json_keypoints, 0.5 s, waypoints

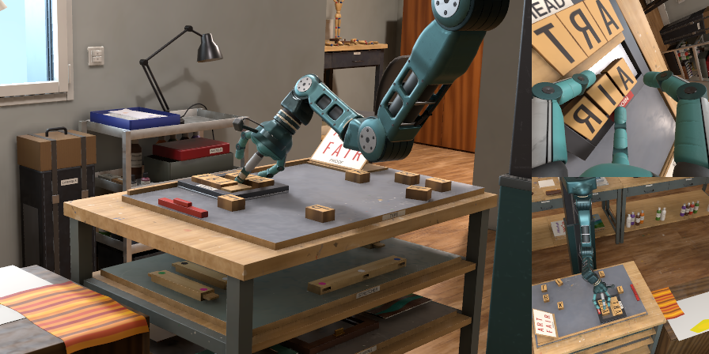R 665 -70 920, 69 -6 -72, 27 -90 34, 66, tips 0 -45 155, 37 21 153, -30 18 154. Base. Camera -729 1382 1347, 66 -72 -22, -73 -68 3
{"arm": {"points": [581.5, -62.2, 1006.2, 653.2, -31.1, 905.6, 676.3, -108.3, 934.6], "thumb": [0.0, -45.4, 154.5], "index": [37.0, 21.3, 153.0], "middle": [-30.5, 17.6, 153.9]}, "base": [0.0, 0.0, 0.000]}

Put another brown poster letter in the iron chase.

{"arm": {"points": [572.5, -64.1, 1036.5, 644.0, -32.4, 934.5, 665.8, -116.5, 965.3], "thumb": [0.0, -46.8, 153.6], "index": [38.0, 22.3, 153.0], "middle": [-37.3, 21.4, 154.1]}, "base": [0.1, 0.0, 0.001]}
